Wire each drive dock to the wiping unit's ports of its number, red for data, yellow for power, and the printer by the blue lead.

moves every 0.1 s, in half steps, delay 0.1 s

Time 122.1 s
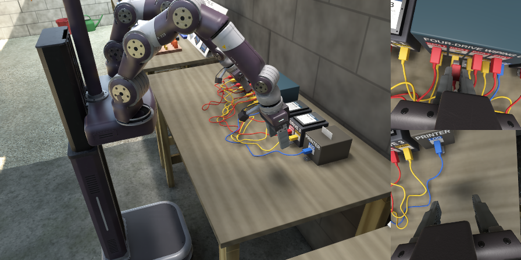C533 R558647452528596509529500404060e490548462 L549659570552585513529498404016e468563565

hold
hold
L504500502494504498500
L512500504488506496500
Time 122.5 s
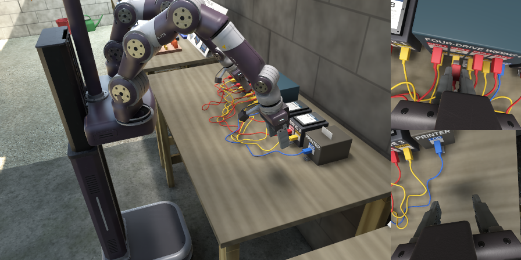C533 R557647452528596509529500404060e490548462 L549659570552585514529498404016e468563565

L516500506488506496500
L514498508490506496500
L514498508
L516498508
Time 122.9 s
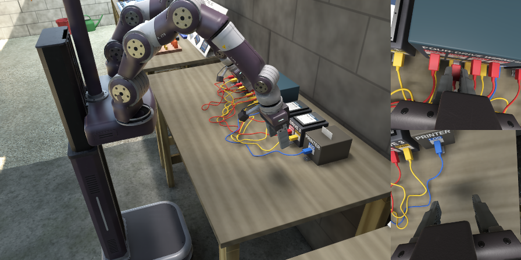C533 R558647452528596509529500404060e490548462 L552659571554584504524490404016e474560568

L518496508500500498500
L526494510500500494500
L534494513502500492500
L542494515502500490500
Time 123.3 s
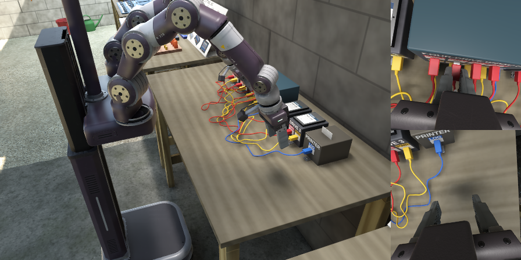C533 R557647452528596509529500404060e490548462 L554660572553584504524489404016e477560569

L544494515
hold
hold
L524494510500502492500
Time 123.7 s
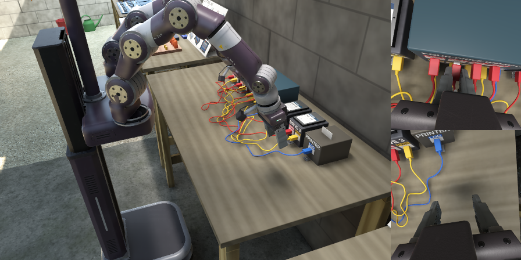C533 R556646452528596509529500404060e490548462 L554660572553584504524490404016e477561569

L504494502498502494500
L488494496498500498500
L474494492498500500500
L472494493
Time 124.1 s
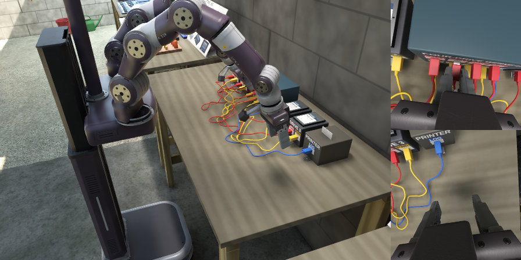C533 R558647452527596509529500404060e490548462 L554660572554584503524489404016e475559569

L480494494500500500500
L494498498
hold
L502498502500500502500
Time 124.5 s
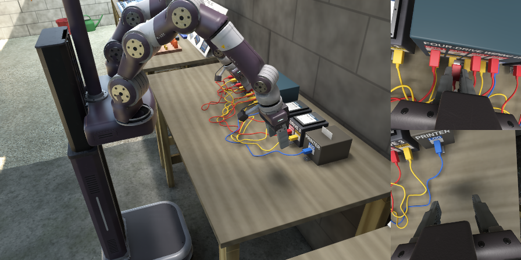C533 R557647452528596509529500404060e490548462 L550659571554584503524488404016e473559568

L504494504502498510500
L508494504504496516500
L504498502502496512500
Re502504500 L500500502e512500500
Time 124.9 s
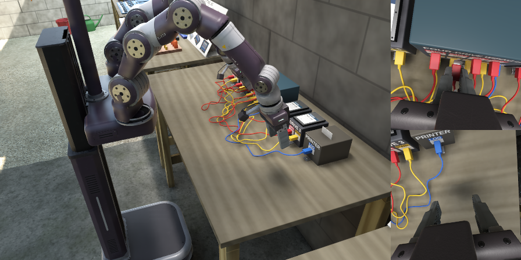C533 R557647452528596509529500404060e490548462 L552658571548588505526492404016e476558568

L502500502
L506500504
L510500506
L512498506
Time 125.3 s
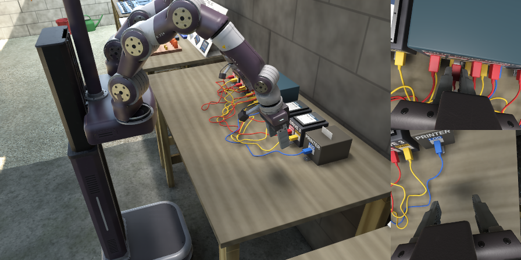C533 R557647452528596509529500404060e490548462 L553659572546588506527492404016e477558568

L510498506500500498500
hold
hold
L516498508502500496500
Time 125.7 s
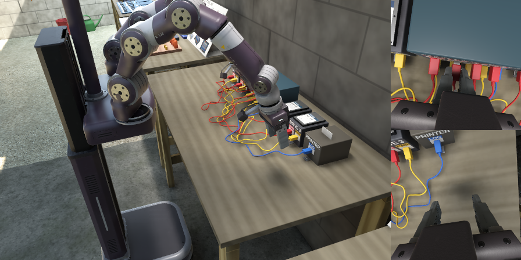C533 R557647452528596509529500404060e490548462 L554659572546589505527492404016e478560568

L524496510502500494500
L530496511502500492500
L536496513502500490500
L536496513
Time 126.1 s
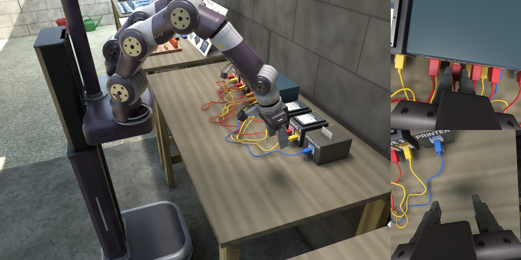C533 R557647452528596509529500404060e490548462 L554659572545589506526493404016e479561568

hold
L534496513
hold
hold
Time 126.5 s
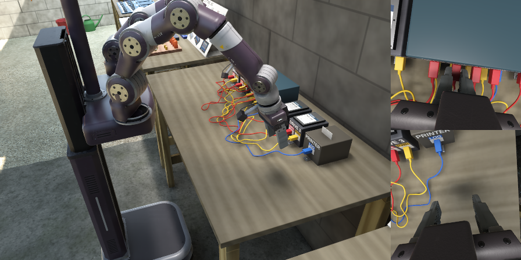C533 R557647452528596509529500404060e490548462 L556659572546589506526493404016e479561568

L520496508
L512498506
L506498504
L502498502500500494510
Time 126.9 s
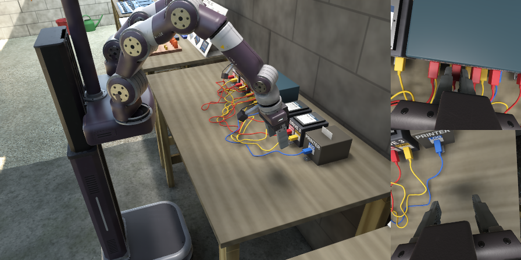C533 R557647452528596509529500404060e490548462 L556659572547588507526493404016e479561568

L500498502500500496508
hold
hold
L494492500
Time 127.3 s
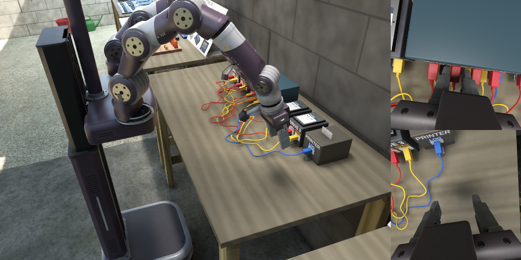C533 R558647452527596509529500404060e490548462 L556659572549587506526492404024e478560568

L486480498
L476464494500500502500
L452456487504496510500
L428456481508494520536
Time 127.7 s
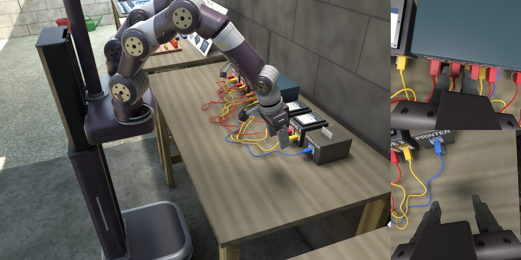C533 R558647452528596509529500404060e490548462 L554655572549587507526493404024e476556568

L410464486506494522500
L402474494500498520500
L402482502496500518500
L410486504496500516500
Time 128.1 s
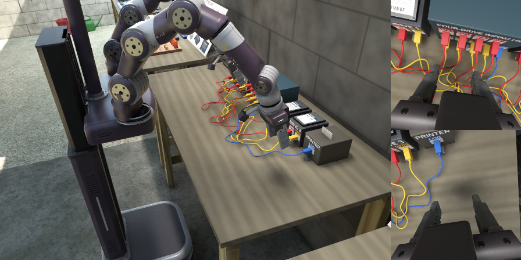C533 R557647452527596509529500404060e490548462 L536648569537592511530500405060e466545565

L432488503496500512500
L454492503496500508500
L476496502498500506500
hold
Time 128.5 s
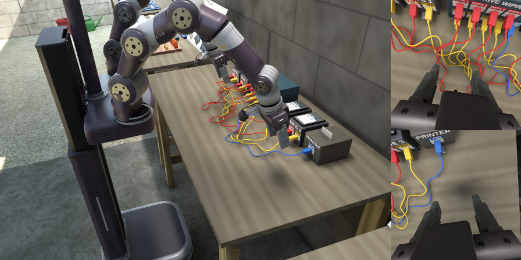C533 R557647452528596509529500404060e490548462 L522645570529595509530500404060e458539566

hold
hold
L496498500
hold
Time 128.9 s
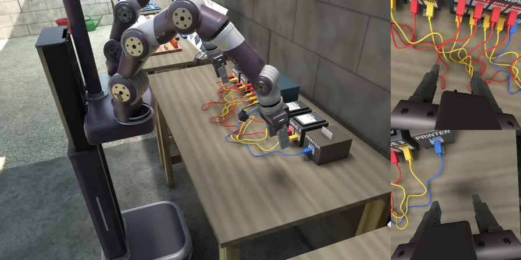C533 R558647452528596509529500404060e490548462 L521645570528596509530500404060e458539566

hold
hold
hold
hold
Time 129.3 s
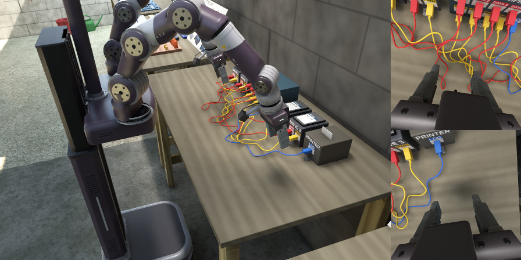C533 R557647452528596509529500404060e490548462 L521645570527596509530500404060e458539566

hold
hold
hold
hold
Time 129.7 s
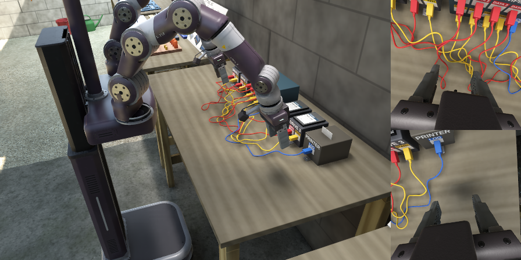C533 R557647452528596509529500404060e490548462 L521645570527596509530500404060e458539566

done
